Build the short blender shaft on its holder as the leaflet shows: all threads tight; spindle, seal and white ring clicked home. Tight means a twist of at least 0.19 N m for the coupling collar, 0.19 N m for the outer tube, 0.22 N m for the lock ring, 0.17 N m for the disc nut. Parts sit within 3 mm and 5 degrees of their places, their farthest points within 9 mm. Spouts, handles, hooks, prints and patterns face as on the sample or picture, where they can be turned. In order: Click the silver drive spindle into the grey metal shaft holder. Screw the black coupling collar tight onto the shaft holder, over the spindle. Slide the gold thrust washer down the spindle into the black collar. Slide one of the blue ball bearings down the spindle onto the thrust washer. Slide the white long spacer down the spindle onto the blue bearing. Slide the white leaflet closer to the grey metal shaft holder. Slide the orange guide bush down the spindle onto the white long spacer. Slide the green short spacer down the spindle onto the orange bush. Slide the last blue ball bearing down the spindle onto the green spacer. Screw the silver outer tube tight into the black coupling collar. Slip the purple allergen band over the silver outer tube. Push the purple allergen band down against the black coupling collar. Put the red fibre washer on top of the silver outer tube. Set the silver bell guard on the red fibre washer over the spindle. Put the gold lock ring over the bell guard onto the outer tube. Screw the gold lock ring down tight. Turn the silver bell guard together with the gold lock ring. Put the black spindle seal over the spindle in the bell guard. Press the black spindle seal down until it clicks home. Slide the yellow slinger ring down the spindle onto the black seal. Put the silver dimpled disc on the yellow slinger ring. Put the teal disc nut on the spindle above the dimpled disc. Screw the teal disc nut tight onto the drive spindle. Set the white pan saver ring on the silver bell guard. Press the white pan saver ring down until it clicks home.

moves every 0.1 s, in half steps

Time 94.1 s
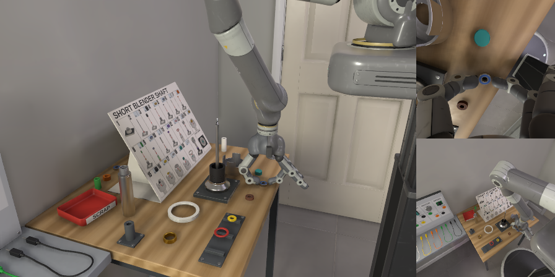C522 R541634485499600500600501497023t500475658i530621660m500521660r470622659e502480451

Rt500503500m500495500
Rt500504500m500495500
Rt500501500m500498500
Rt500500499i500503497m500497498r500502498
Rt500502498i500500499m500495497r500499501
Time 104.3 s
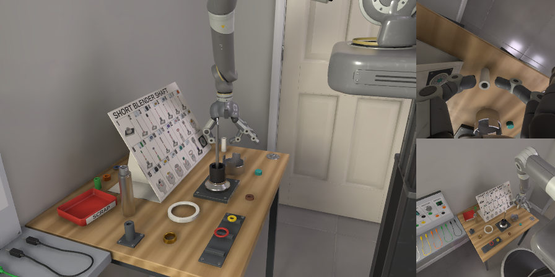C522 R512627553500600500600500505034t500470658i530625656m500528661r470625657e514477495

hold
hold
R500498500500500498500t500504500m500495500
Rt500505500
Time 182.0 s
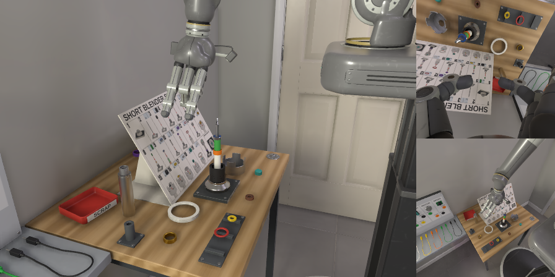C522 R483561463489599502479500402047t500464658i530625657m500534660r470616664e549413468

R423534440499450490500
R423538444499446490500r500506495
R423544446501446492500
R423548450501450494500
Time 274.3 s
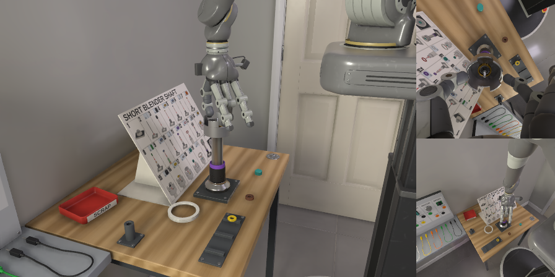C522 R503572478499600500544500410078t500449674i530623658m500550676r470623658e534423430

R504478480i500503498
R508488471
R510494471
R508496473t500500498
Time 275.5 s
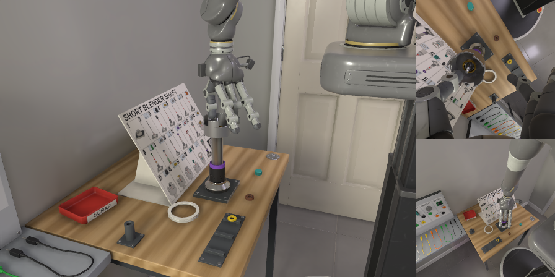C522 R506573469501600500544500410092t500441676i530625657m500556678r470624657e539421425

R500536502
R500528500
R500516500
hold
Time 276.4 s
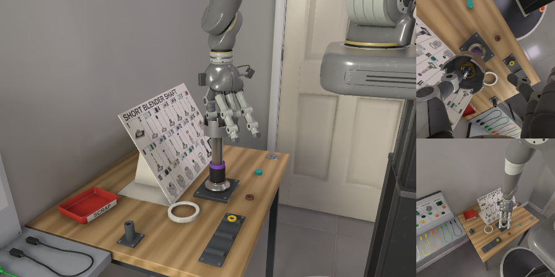C522 R506578469500600500542500409092t500441676i530625657m500556678r470624657e534425426

R484502499498552500500
R478504500500572498500e485526465
R476504502500584498500t500501500e481532462
R474504506500590500500e482528473
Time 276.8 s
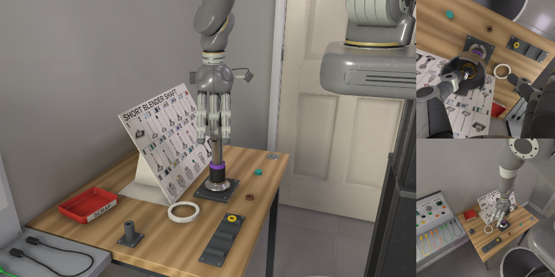C522 R500578469500600501487501401093t500440676i530625657m500556678r470624657e532429420

R477504510498594500500e481524486
R479504514498594500500
R481504516498594500500t500502500e481526490
R483502517498596502500e480536478
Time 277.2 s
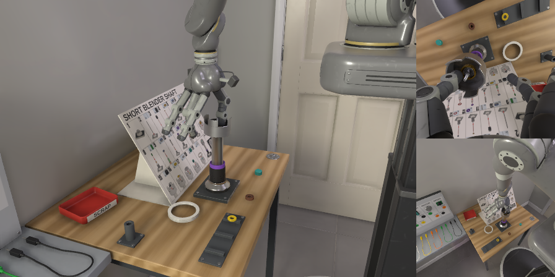C522 R496579473501600501425501434093t500440676i530625657m500556678r470624657e528435416

R486504521498598502500e478536480
R488504523498600502500t500503500e477532492
R490502527498600502500e480524502
R494502529498600502500
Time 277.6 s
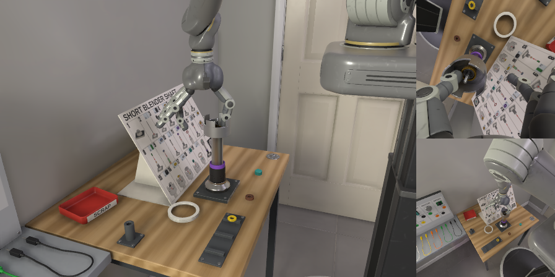C522 R494579479501600501400501503093t500440675i530625657m500556678r470624657e524442412

R498502528498602502500
R502502528500598502500
R504502524500582502500t500504501
R503502516500562502500
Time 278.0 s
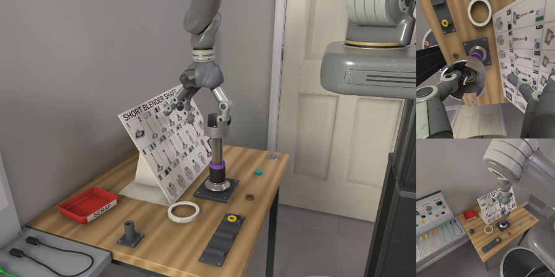C522 R495579484502600499423502564093t500440676i530625657m500556678r470624657e521444416

R501502508502534502500t500505501
hold
R496504500
R496504502t500505500
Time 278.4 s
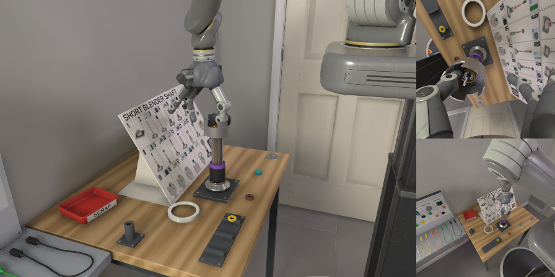C522 R495579484502600499429502571093t500440676i530625657m500556678r470624657e520444416

hold
R496502502
R496496500t500506500
R496490500502496504500
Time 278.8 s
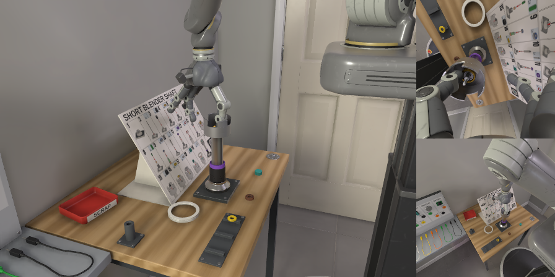C522 R495578484501600499429501570090t500443676i530625657m500556678r470624657e521443416

R493492493502474504500
R493498485500446502500e509498485
R492500475500420500500t500501500
R493500468500402500500
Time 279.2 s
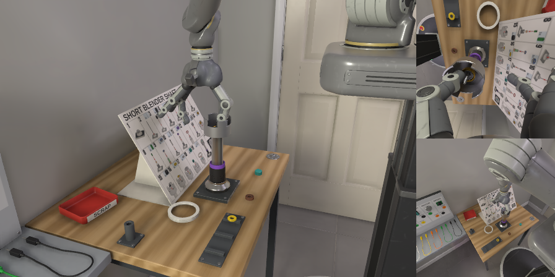C522 R493577480500600500405500530088t500445676i530625657m500556678r470624657e523442414

R499500468500398500500t500499500
R507500469500400500500
R512500471500402500500t500498500e522460522
R514500473500402500500t500498500e523452534
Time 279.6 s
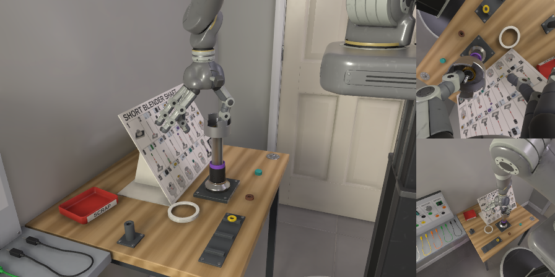C522 R495577473500600500411500455089t500444676i530625657m500556678r470624657e527437415

R518498480500404500500t500497500
R523498482500404500500
R525500482498404500500
R527500490500406500500
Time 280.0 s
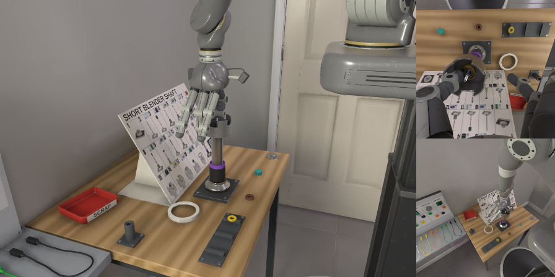C522 R500577469500600500465500406091t500442676i530625657m500556678r470624657e531430419

R528500496500410500500
R528500498500412500500
R528500502500412500500
R527500506500412498500
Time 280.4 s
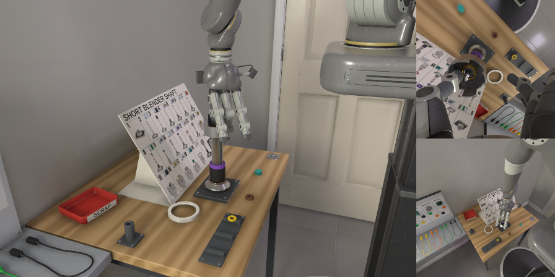C522 R506577469500600500533500405091t500442676i530625657m500556678r470624657e534425425

R525500512500412500500
R523500514500412500500
R522500518500410500500
R520500522500408498500
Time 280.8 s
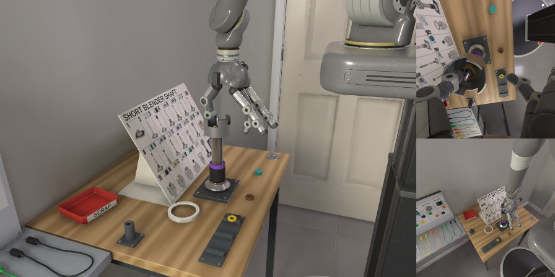C522 R511577473500600500586500448091t500442676i530625657m500556678r470624657e536421434

R516500525500406498500
R510500527500404500500
R507500530498402500500
R503500532500402500500
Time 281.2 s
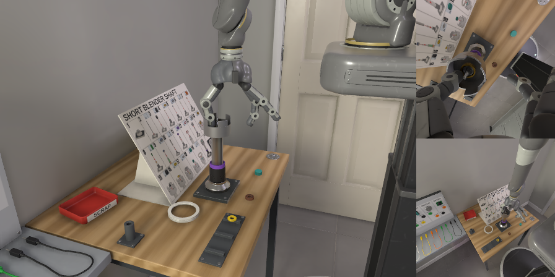C522 R513577479500600500598500520091t500442676i530625657m500556678r470624657e537418445

R498500528500416500500
R496500520500436500500
R497504512500464500500
R498510504
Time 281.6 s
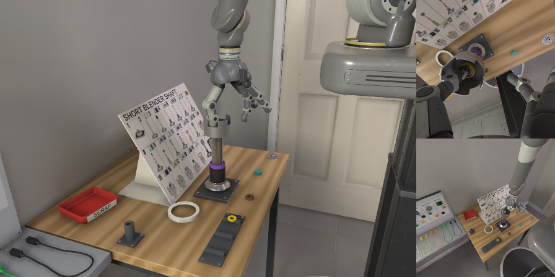C522 R512578483500600500582500558092t500441676i530625657m500556678r470624657e537418452

R500510500
hold
hold
R503504492502526498500
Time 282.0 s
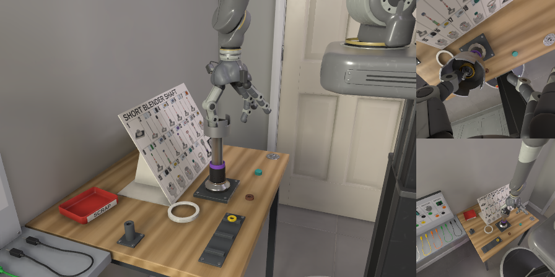C522 R512578483500600499583501555092t500441676i530625657m500556678r470624657e537418453

R504506482502554498500
R504506474502580498500
R501506470500598498500
R495506470500604498500
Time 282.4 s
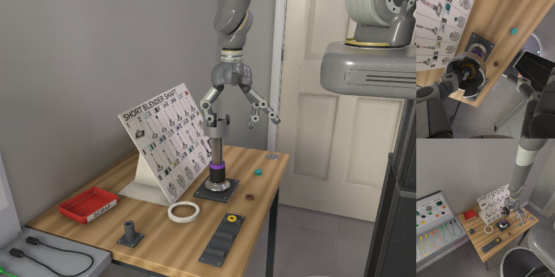C522 R513579477499600499600501496092t500441676i530625657m500556678r470624657e536419446

R492504473502602498500
R486504475502596496500t500501501
R484504477500592496500
R482504481500592498500
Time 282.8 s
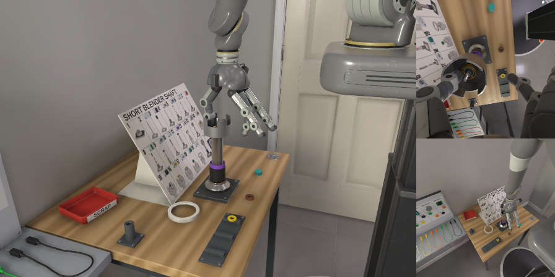C522 R509579471500600500573500431093t500440676i530625657m500556678r470624657e535422434

R479504486500592498500e487526447
R479504488500590498500e486528451
R477504492498590500500t500503500e487526461
R476504496498590500500e485524469
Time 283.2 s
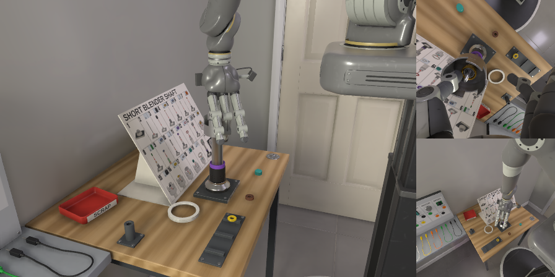C522 R504579469500600501513501401093t500440676i530625657m500556678r470624657e533427423

R476502500498592498500
R476502502498594498500t500503500
R474504506498594500500
R477504510498594500500t500504500
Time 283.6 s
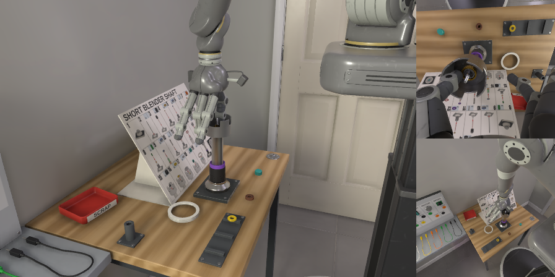C522 R498579471501600501446501416093t500440676i530625657m500556678r470624657e530432418

R477502514498596500500
R479502518498596502500
R484504521498598502500e479532486
R486504525498600502500e476538482
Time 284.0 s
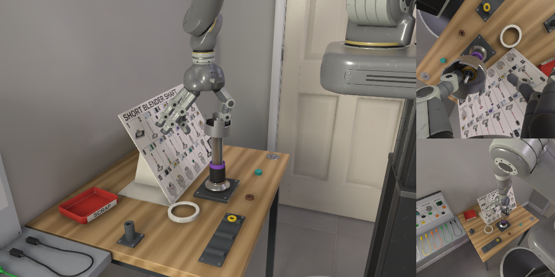C522 R494579476501600500404501473093t500440676i530625657m500556678r470624657e526438415

R488504527500602502500t500505500e479532490
R493502531500606502500e480526500
R499502532500608504500e483518508
R502504528500594504500e487508513
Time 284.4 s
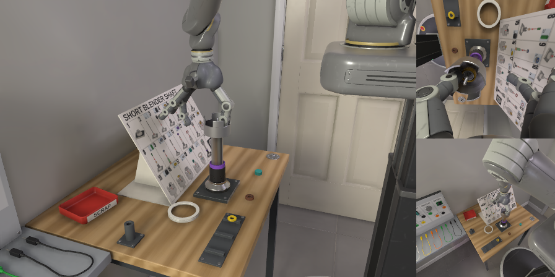C522 R494579482502600500412501548093t500440676i530625657m500556678r470624657e522444414

R504504522500574504500e491506513
R501502514500546504500t500506500
hold
R496502502502504502500t500507500
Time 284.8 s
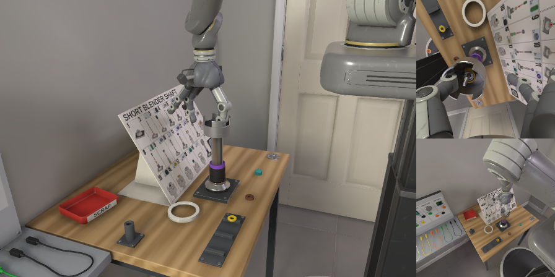C522 R495579484501600499428502570093t500440676i530625657m500556678r470624657e520444416

hold
hold
hold
R496496502
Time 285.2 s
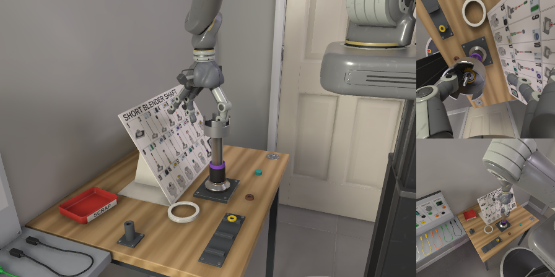C522 R495579484501600499428502570092t500441675i530625657m500556678r470624657e520444416

R494490503502498502500
R494494495502478502500
R493498485500452502500
R492498477500424502500
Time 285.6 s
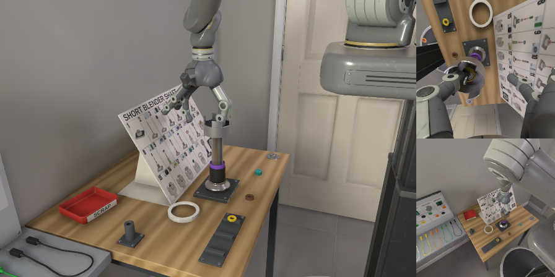C522 R494578482500600500413500549088t500445676i530625657m500556678r470624657e522443415

R493500470500404500500t500501501
R499500468500398500500e515490485
R503500470500398500500t500500501e517486488
R510500471500400500500t500499500e522462520
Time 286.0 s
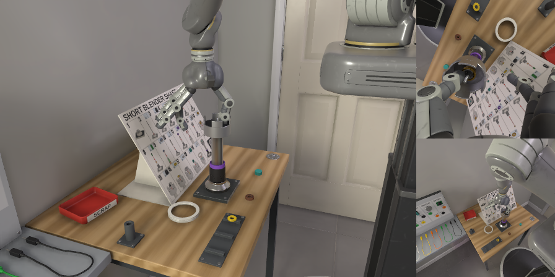C522 R494578475501600500404501473089t500444676i530625657m500556678r470624657e525440412

R514500473500404500500e523454532
R518498478500404500500t500498500
R522500480500404500500
R525500482500406500500t500498499
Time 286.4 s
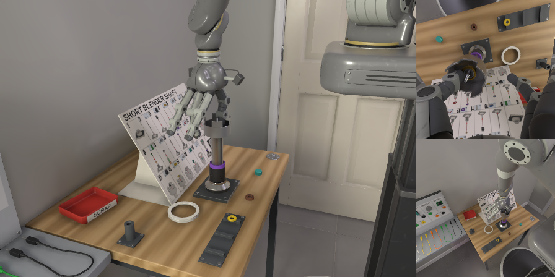C522 R498578470500600500447500415090t500443676i530625657m500556678r470624657e530432418

R527500490500408500500
R530500493498408498500
R528500498500410498500t500499500
R526500502500412500500
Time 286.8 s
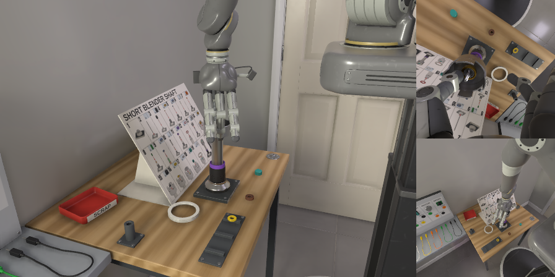C522 R504578469500600500514500401091t500442676i530625657m500556678r470624657e533427422

R527500506500414500500
R527500510500414500500
R523500514500412500500
R522500518500410500500
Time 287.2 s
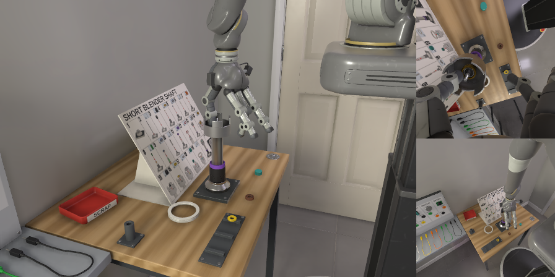C522 R510578472500600500573500432092t500441676i530625657m500556678r470624657e535422430

R520500520500408500500
R516500525500408498500
R513500529500406498500
R507500530498402500500
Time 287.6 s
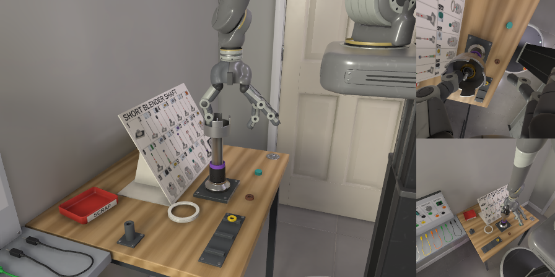C522 R513578477501600500600499498092t500441676i530625657m500556678r470624657e536419441

R503500532498402500500
R500500528500416500500
R498500520500434500500
R497504510500462500500
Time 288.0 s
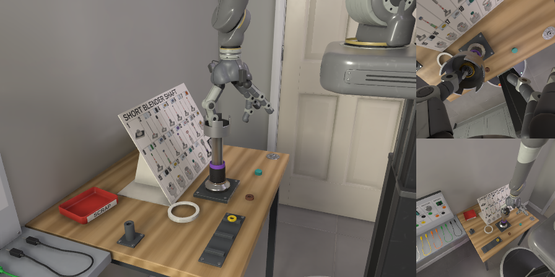C522 R513578482501600500586500551092t500441676i530625657m500556678r470624657e537418450

R498510504500488500500
R500510500
hold
hold
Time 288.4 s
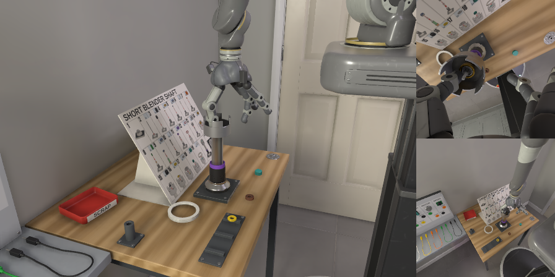C522 R512579483500600499583501556092t500441676i530625657m500556678r470624657e536419453

R503506494502526498500
R505506484502554498500
R504506474502578498500
R501506470502594498500
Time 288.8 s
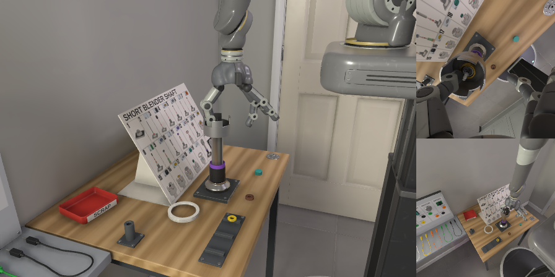C522 R513579478499600499599501515092t500441676i530625657m500556678r470624657e536419448

R495506470502598498500
R492506473500598498500
R488504477500596496500
R484504481500592496500t500500501
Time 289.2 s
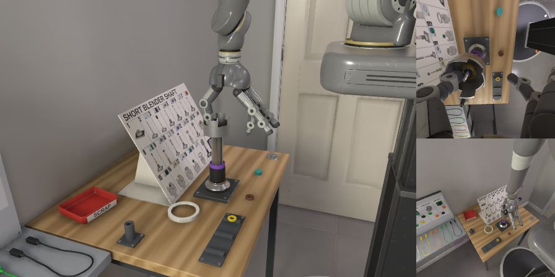C522 R511579473499600500584501446092t500441676i530625657m500556678r470624657e535421437

R482506481500590498500
R479506486500592498500e487528445
R477504488498592498500e485530447
R475504490498590498500t500501500
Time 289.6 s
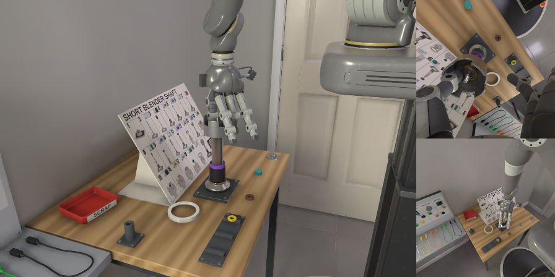C522 R505579469499600501531501405094t500439676i530625657m500556678r470624657e533426425

R475504494498590498500t500502500
R476502500498592498500t500503500
R476502504498592498500
R474502506498594500500t500504500
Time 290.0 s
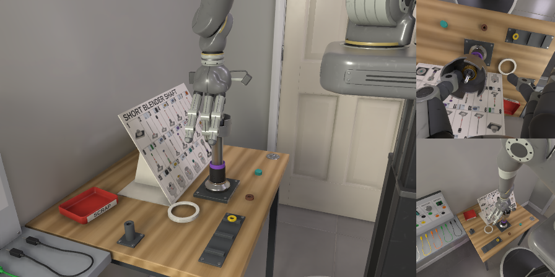C522 R500579470501600501464501407093t500440676i530625657m500556678r470624657e530431419

R477502510498594500500
R477502514498594500500t500504500
R479504518500596502500t500504500
R484504521500598502500t500505500e481532486
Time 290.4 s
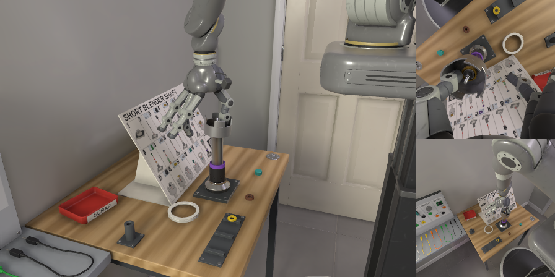C522 R495579474501600501411501453093t500440676i530625657m500556678r470624657e527436416

R486502523498600502500e478538482
R488502527498602502500t500505500e479534488
R492502529500604502500t500505500e480526498
R499502530500608502500e483516508
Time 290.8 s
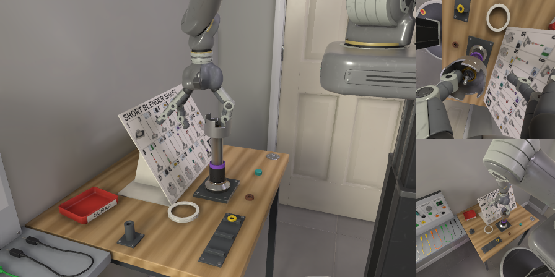C522 R494579481502600500404502528093t500440676i530625657m500556678r470624657e522443414

R502502528500598504500t500506500e487510513
R504504524500578504500
R501504516500552504500
R499504506502524504500
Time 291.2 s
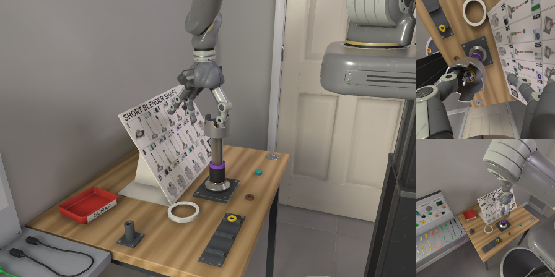C522 R495579485502600499429502571093t500440676i530625657m500556678r470624657e520444416

hold
R494502501
Rt500507501
hold
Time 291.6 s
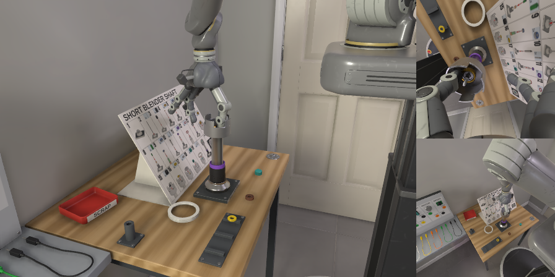C522 R495579485501600499429502571093t500440676i530625657m500556678r470624657e520444416

hold
R496498502
R496492500502498502500
R494494495502478502500
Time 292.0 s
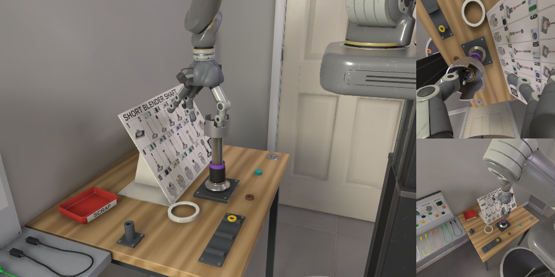C522 R495578484501600499427501568089t500444676i530625657m500556678r470624657e521444416

R491498485500452502500
R490498477500424502500
R493500470500404502500t500501499e515492483
R499500468500398500500
